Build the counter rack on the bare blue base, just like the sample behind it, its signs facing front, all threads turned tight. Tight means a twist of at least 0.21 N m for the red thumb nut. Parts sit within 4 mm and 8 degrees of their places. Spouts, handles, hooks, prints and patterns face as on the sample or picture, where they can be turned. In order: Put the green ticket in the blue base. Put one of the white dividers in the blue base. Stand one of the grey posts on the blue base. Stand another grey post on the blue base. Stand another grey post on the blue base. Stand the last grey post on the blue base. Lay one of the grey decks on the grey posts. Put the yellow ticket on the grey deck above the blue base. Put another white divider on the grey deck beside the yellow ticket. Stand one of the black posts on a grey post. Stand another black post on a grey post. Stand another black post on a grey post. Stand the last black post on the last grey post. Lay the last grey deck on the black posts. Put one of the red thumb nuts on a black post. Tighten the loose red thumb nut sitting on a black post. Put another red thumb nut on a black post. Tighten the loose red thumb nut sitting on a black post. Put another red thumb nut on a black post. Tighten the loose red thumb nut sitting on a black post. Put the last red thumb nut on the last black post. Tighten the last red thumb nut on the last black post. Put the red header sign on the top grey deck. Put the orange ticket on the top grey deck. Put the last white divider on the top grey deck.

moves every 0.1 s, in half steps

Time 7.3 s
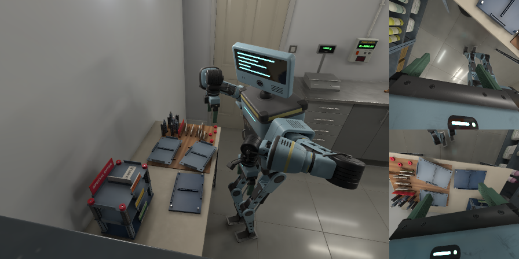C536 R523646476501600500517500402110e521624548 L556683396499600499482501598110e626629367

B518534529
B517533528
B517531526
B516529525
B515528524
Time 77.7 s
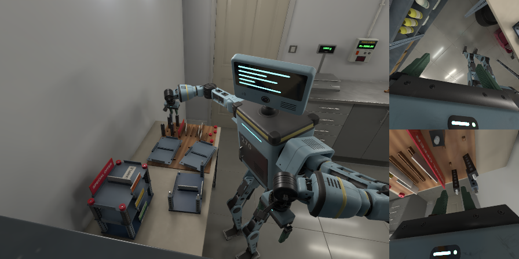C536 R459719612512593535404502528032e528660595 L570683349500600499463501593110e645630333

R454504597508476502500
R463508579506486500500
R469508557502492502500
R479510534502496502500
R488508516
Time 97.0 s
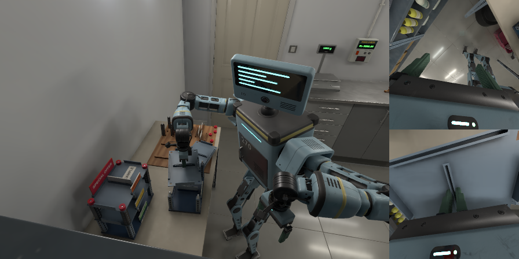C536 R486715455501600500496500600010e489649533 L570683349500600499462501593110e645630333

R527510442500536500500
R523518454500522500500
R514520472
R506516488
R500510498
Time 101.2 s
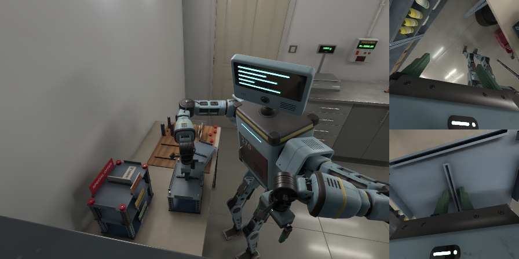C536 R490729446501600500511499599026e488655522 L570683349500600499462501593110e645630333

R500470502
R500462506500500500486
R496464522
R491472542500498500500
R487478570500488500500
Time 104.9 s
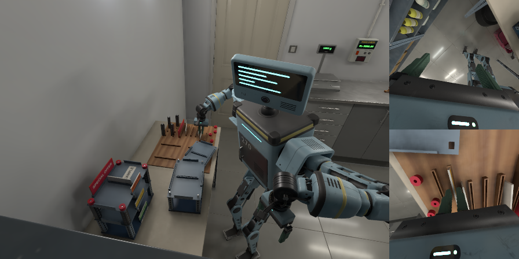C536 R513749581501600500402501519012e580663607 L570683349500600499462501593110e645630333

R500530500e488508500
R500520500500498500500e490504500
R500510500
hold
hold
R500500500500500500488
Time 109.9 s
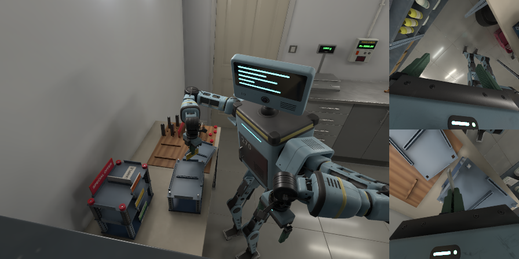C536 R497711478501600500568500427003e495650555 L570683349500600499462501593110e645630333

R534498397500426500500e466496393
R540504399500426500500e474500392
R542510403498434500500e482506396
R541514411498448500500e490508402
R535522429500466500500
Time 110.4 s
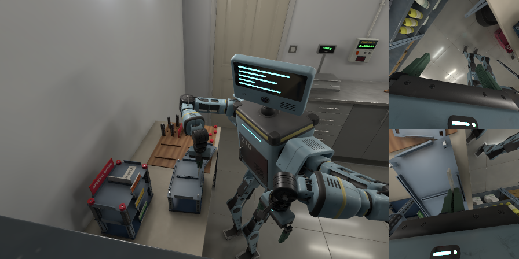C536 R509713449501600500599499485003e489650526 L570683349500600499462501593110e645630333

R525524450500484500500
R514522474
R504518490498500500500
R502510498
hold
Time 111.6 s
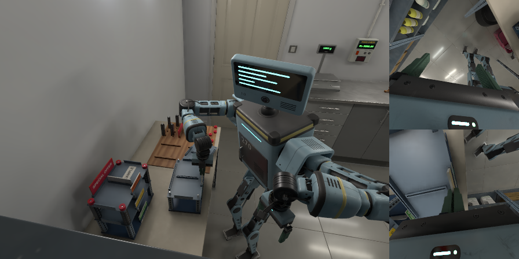C536 R512719444501600500599499489003e488654518 L570683349500600499463501593110e645630333

R500510500
R500510500
R500510500
R500510500
R500512500
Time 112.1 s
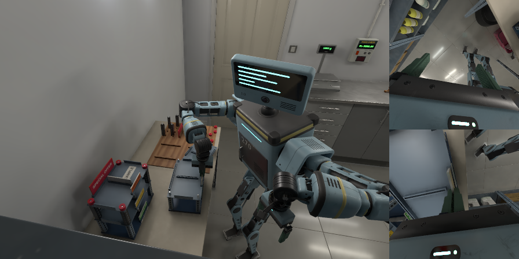C536 R511722444501600501599499489003e488655517 L570683349500600499463501593110e645630333

R500510500
R500508500
R500508500
R500506500
hold
R500504500
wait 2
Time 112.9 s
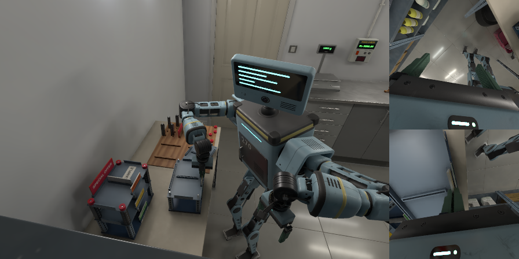C536 R511723444501600500599499489003e488657517 L570683349500600499462501593110e645630333

R500500500
hold
hold
hold
R500500500500500500511
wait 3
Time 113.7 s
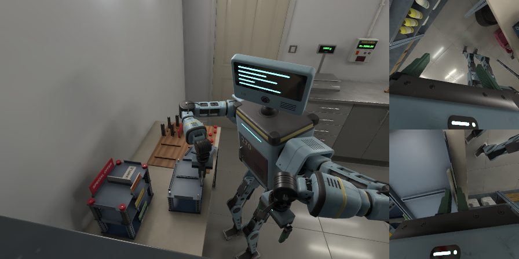C536 R511723444501600501599499489014e488657517 L570683349500600499462501593110e645630333

hold
hold
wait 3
R500492500
R500482500
R498466506
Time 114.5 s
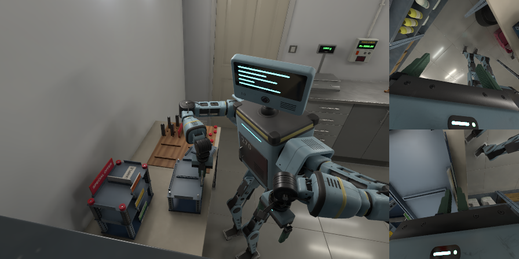C536 R511721444501600500599499489014e488656517 L570683349500600499462501593110e645630333

R492456514500502500500
R481458534500508500500
R469470557500518500500
R457492579500538500500
R449508593500558500500
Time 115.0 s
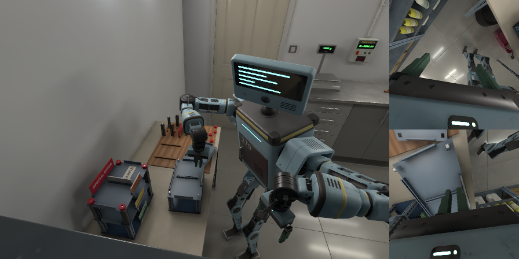C536 R506713453501600500598499478014e489652532 L570683349500600499462501593110e645630333

R452518601500570498500e520506608
R458522605500574500500e528506608
R464524607500576500500e536510605
R472524608502576500500
R478522608502574500500
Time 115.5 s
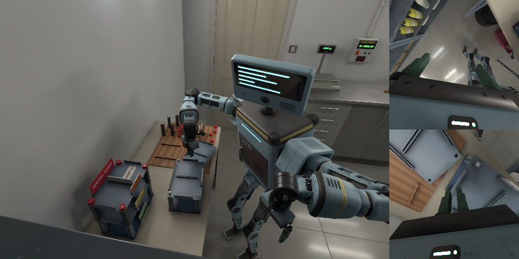C536 R494719485501600500556499417014e497654561 L570683349500600499462501593110e645630333

R486524610500574500500
R490526612500574500500
R494524612500574500500
R496524614502574500500
R498524614502574500500
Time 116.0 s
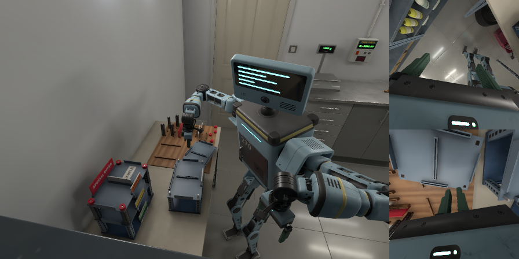C536 R491725516501600500489500401014e518659587 L570683349500600499462501593110e645630333

R500524614500574500500
R504524614500574500500
R508524612502574500500
R512524610502574500500
R516522610500574500500e591504533
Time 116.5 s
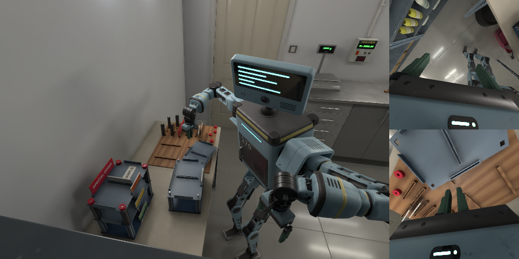C536 R492732547501600500426501433014e543660602 L570683349500600499462501593110e645630333

R522522610500574500500e592504527
R530524606500574500500e588506519
R538526605502572500500
R544524599502564500500
R548522593502554500500
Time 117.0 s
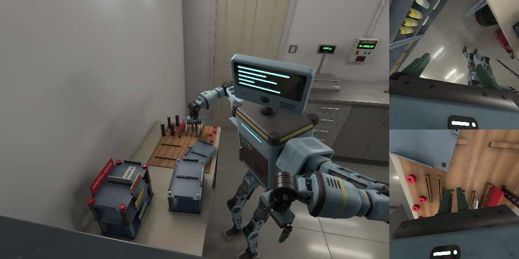C536 R500738573501600500401501489014e567661607 L570683349500600499462501593110e645630333

R541522577500534500500e564500501
R531522558500516500500e544504499
R517518534
R510514518502502500500
R502506506
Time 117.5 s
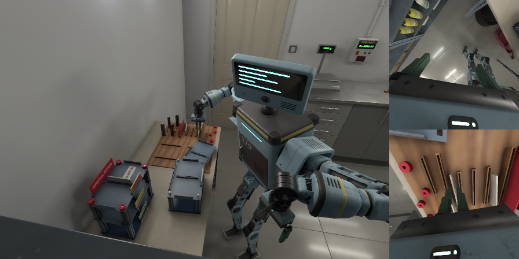C536 R508743590501600500401501512014e578660607 L570683349500600499463501593110e645630333

R500502500
hold
hold
R500500500
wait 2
R500508500
R502520500
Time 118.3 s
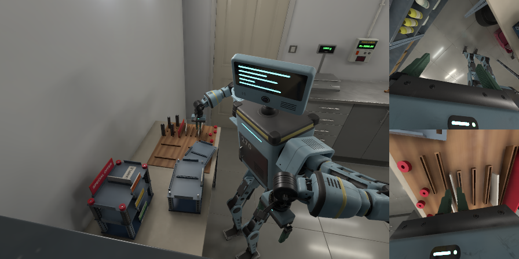C536 R509744590501600501401501512014e578660607 L570683349500600499463501593110e645630333

R502530500
R500536500
R500532500e488508500
R500522500e494506500
R500510500e498502500
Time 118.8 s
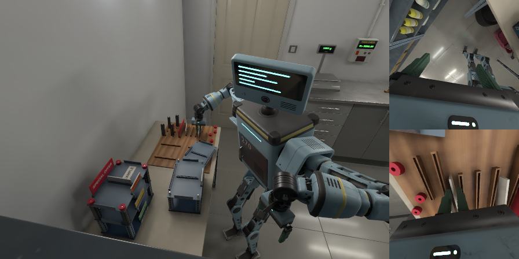C536 R509752590501600501401501512014e575661607 L570683349500600499463501593110e645630333

Re500500500
hold
hold
R500500500500500500486
hold
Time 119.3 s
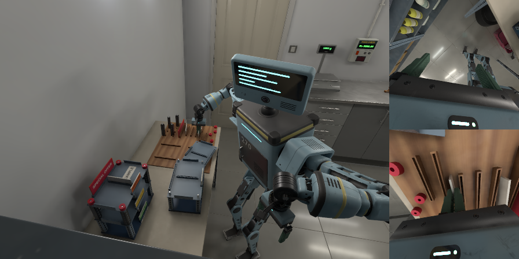C536 R509753590501600501401501512003e574661607 L570683349500600499463501593110e645630333

hold
hold
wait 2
R500490500
R498478500
R498466496
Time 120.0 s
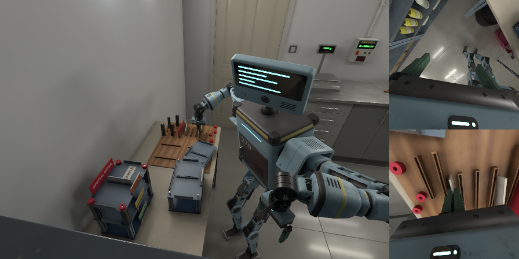C536 R509750590501600501401501512003e575661607 L570683349500600499463501593110e645630333

R494458488
R481456468500504498500e490504500
R465458447500510498500
R451460421500520500500
R444462405500530500500
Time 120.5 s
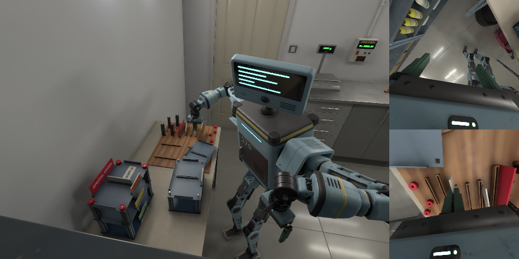C536 R500738575501600501403501523003e569661607 L570683349500600499462501593110e645630333

R446464395500536500500
R452464389498540500500
R458464387498542500500
R464464385500542500500
R468464383500542500500
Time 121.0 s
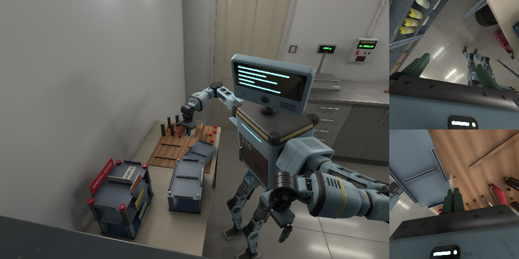C536 R489729548502600500416501554003e542660602 L570683349500600499463501593110e645630333

R472466382500542500500
R476466382500542500500e399484442
R478466382500542500500e403478434
R480466380500542502500e409476427
R484470380500542500500
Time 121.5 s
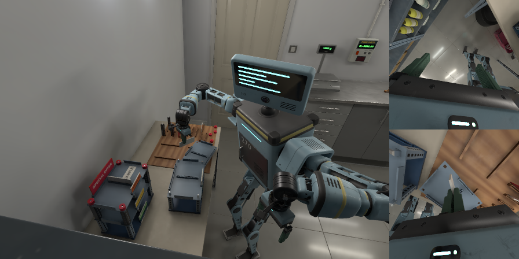C536 R482719512501600501447500585003e514656584 L570683349500600499462501593110e645630333

R486470378498542500500
R488472376498542500500
R494478376500542500500
R498482376500542500500e444480389
R506488376498542500500e456480389
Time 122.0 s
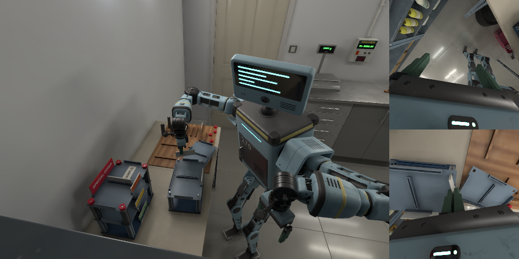C536 R480713478502600501484500599003e495651556 L570683349500600499462501593110e645630333

R510494378498542502500
R516502384500536502500
R516510394500530500500
R513514416498518500500
R509518442498508500500
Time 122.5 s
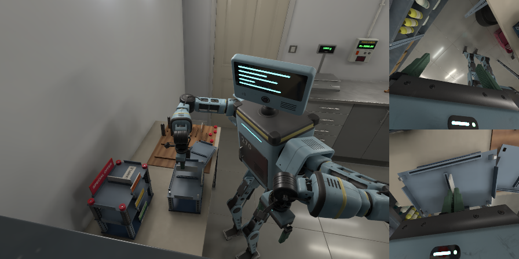C536 R484714451502600501510499600003e489651528 L570683349500600499463501593110e645630333

R503518468
R502516486
R500510496
hold
R500500500
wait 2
R500502500
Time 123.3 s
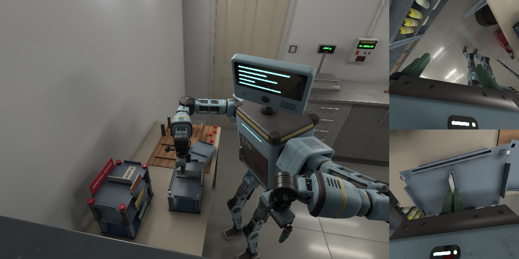C536 R485718447501600500511500599003e488653524 L570683349500600499462501593110e645630333

R500506502
R500508502
R500510500500500498500
R500510500
R500510500
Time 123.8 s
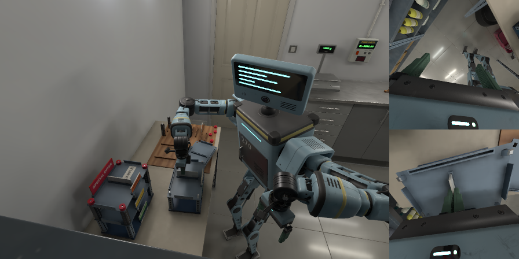C536 R485720447502600500511500599003e488654524 L570683349500600499463501593110e645630333

R500508500
R500510500
R500512500
R500510500
R500510500
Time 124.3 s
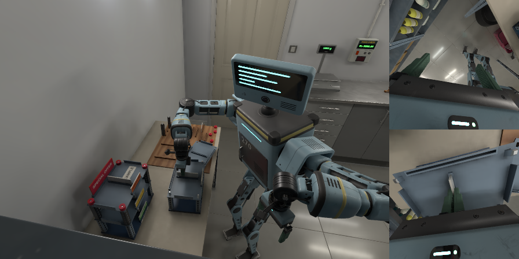C536 R485723447502600500511500599003e488655523 L570683349500600499463501593110e645630333

R500510500
R500506500
hold
hold
hold
R500500500500500500500
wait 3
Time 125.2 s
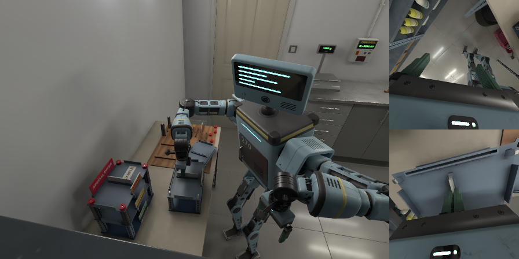C536 R485723447502600500511500599003e488656523 L570683349500600499462501593110e645630333

R500500500500500500511
hold
hold
hold
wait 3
R500492500
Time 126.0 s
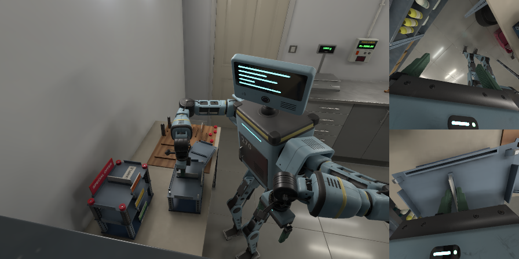C536 R485723447502600500511500599014e488656523 L570683349500600499463501593110e645630333

R498482502
R496466508
R496458522500500500518
R491462550500502500500
R483476580
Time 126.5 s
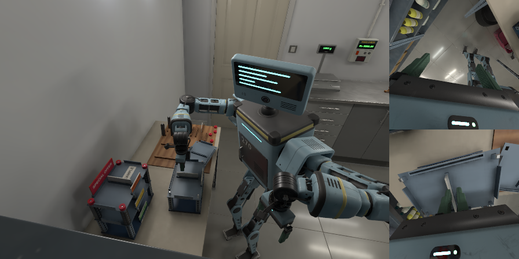C536 R483715452502600500512500599014e489652530 L570683349500600499462501593110e645630333

R478492604500506500500
R474502618500508500500
R474508624502508498500e532502610
R474508624502508498500e540502605
R474508622500508500500e548508601
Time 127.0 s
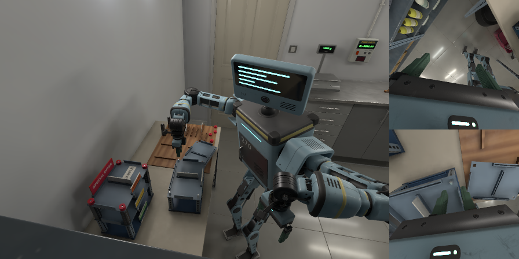C536 R476715484502600500518500598032e496652558 L570683349500600499462501593110e645630333

R474508624500508500500e554510595
R474510624502508500500e557510587
R474510624502510500500e557512575
R474508622500510500500e561510571
R474510622500508500500
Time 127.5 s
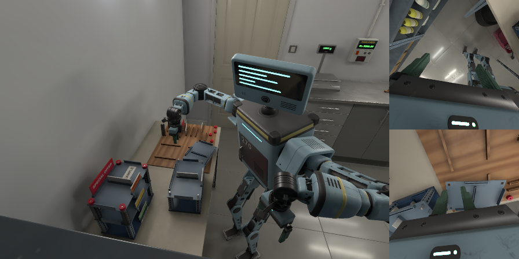C536 R469717518502600500526500596032e512655582 L570683349500600499462501593110e645630333

R474508622502508502500
R474508624502508502500
R474510624500508500500
R474510622500510500500
R474508622502510500500
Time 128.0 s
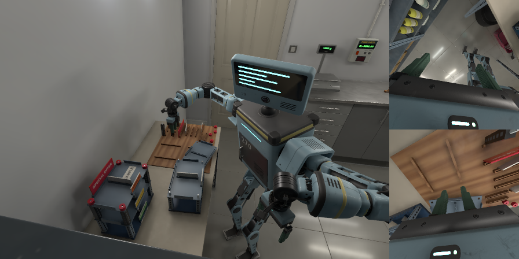C536 R462720552502600499534500594032e526658594 L570683349500600499462501593110e645630333

R474508622502508500500
R474510618500506500500
R476510612500506500500
R479512592502504502500
R485514568502502502500
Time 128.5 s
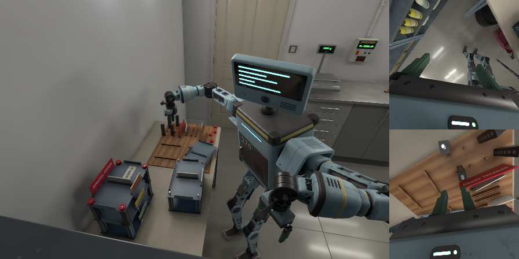C536 R455722583502600500540500592032e530659596 L570683349500600499463501593110e645630333

R491512542
R494510520
R496506506
hold
R500502500
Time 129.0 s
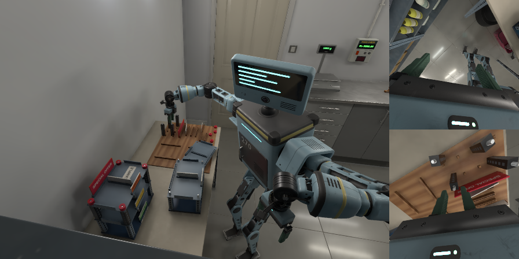C536 R454724590501600500540499592032e530659596 L570683349500600499463501593110e645630333

hold
hold
hold
R500506500
R500514500
R502524500
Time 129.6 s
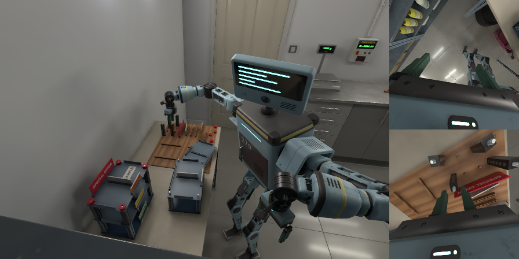C536 R454726590501600500540499592032e530660596 L570683349500600499462501593110e645630333

R502532500
R500542500
R500548500
R500546500
R500540500
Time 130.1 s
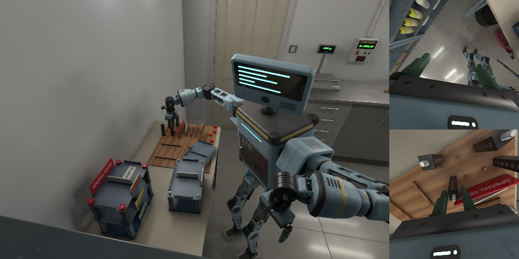C536 R454736590501600500540499592032e528661595 L570683349500600499462501593110e645630333

R500530500e490498494
R500518500
R498506498
hold
R500500500
